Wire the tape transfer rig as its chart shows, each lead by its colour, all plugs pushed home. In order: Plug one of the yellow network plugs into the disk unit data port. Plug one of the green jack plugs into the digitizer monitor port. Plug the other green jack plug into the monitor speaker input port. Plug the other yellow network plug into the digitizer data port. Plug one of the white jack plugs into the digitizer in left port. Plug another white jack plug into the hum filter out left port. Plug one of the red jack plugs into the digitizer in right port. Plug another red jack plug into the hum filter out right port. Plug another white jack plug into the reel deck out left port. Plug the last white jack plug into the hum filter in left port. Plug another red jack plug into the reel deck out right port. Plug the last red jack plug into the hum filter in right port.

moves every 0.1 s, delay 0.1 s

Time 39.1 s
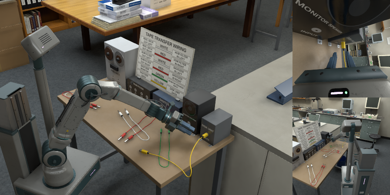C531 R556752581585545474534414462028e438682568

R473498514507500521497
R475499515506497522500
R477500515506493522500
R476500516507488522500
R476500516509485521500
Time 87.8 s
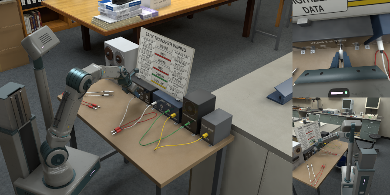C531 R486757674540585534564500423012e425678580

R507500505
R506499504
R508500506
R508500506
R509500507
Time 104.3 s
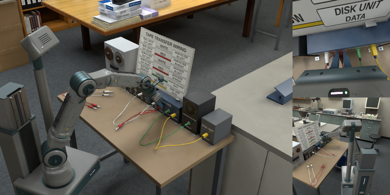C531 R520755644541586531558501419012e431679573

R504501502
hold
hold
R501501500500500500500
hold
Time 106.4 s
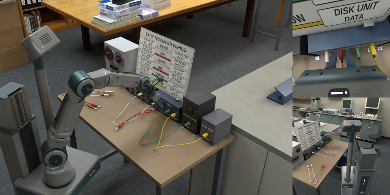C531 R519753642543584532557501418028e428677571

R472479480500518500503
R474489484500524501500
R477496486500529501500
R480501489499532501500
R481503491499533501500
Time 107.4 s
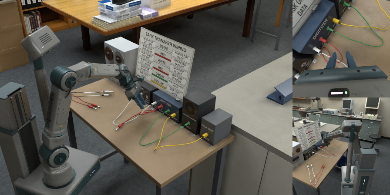C531 R495746628550585485468502405031e410672574

R479504491501536501500
R478504490501536501500
R478504490500536501500
R479504490500536501500
R479505490501536501500
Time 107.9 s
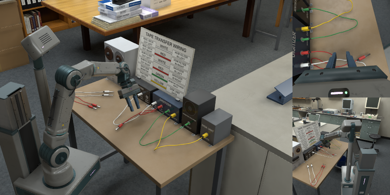C531 R484748623530586459417502444031e414675581

R478504490501536501500
R478504491501536501500
R478505491500536501500
R479506491500536501500
R480510492501533500500
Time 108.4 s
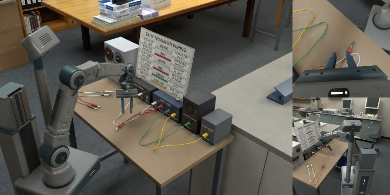C531 R473750618499587451400501505031e417677585

R483517493501529500500
R487522494500521501500
R493525497500513501500
R497520499
R499513499
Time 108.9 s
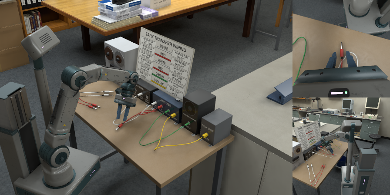C531 R466759615477587457412501548031e419678585

R500506500
hold
hold
R500499499500501500492
R499500498
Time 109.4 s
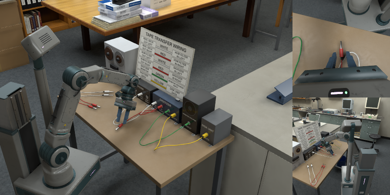C531 R465763615476587457413500549031e420678585

R499500497501501500500
R498503496501502500500
R499505495
R499508497500501500500
R499509498
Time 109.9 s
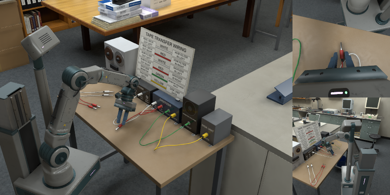C531 R465764613475587458414500551023e420678584

R500509499
R500507500
R500504500
R500505500500500500477
hold
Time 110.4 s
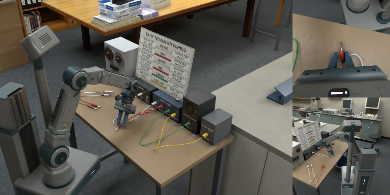C531 R465767613475587459414500552023e420678585

R500504500500500499500
hold
hold
R500499500
R500493500
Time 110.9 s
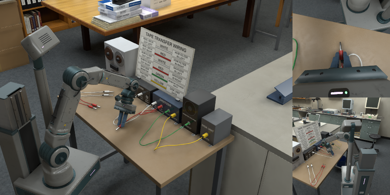C531 R465767613475587458414500552012e420678585

R500480500
R501468500500498500500
R502466503500492500500
R503472508500485500500
R505483513500475500500
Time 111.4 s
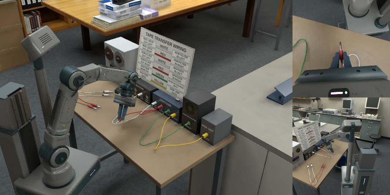C531 R465755614478588457411500545012e417676582

R508493517499467500500
R509498518499463500500
R509499519500462500500
R509499519501462500500
R509499520500462500500
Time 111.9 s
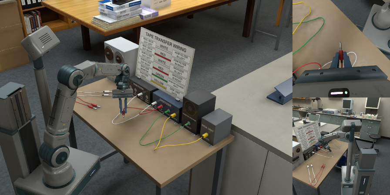C531 R469752623507588452401500486012e415676584

R508500520500462500500
R508499520500461500500
R509499520501461500500
R509499520501462500500
R508500520501462500500
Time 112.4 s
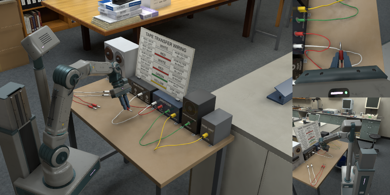C531 R474752633536588467433500426012e411674581

R508499520500462499500
R508499520500462499500
R508499521500462500500
R508499520501462500500
R508500521501461500500
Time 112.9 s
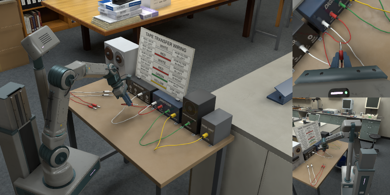C531 R478751644549587497494500400012e407672575

R510502522500461500500
R512506523500463500500
R514511523500468500500
R515513522501473500500
R513512517500483500500
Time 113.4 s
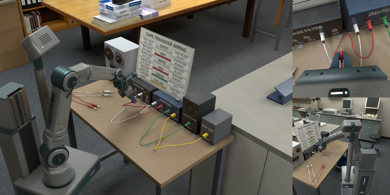C531 R484754656541587526554500416012e411672573

R511509510500492500500
R507504507
R506501505
R504499503
R502499502
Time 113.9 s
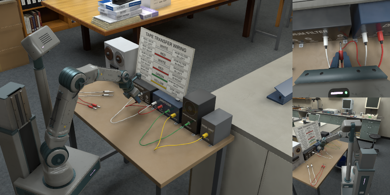C531 R488757661538587531564500423012e418675576

hold
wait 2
R500500500
R502499501501500499500
R504498501
R505498502501499499500
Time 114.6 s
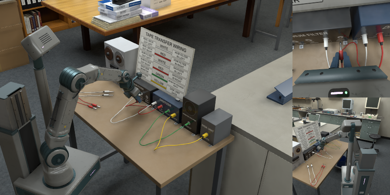C531 R489757661538587532564500423012e419675576

R505499503
R505499503501500500500
R505498503501500500500
R505499503
R504500504
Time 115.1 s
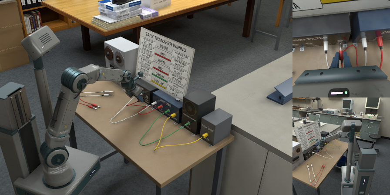C531 R492756663538586533564501423012e421676577

R504500504
R504499503
R505500503
R505500503501500499500
R505500503
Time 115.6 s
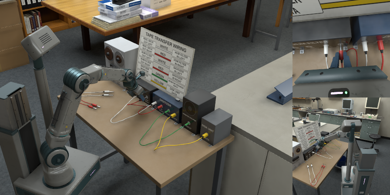C531 R494757665538586533565501424012e423677578

R505500504
R506500505501500499500
R507500506
R506500505
R507500505
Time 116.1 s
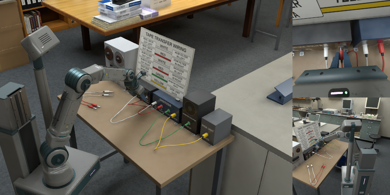C531 R496757666538586533565501424012e424678579

R508500507
R510500508
R510500508
R510501508
R509500507
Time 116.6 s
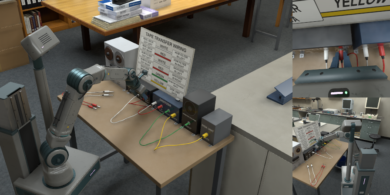C531 R497756668538586533565501424012e426679581

R509500507
hold
R506501505
R505501503
R503501503
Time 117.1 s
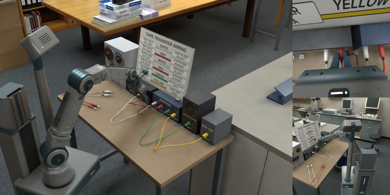C531 R498756668538586533564501424012e427680581

hold
hold
R501500500500500500500
hold
hold
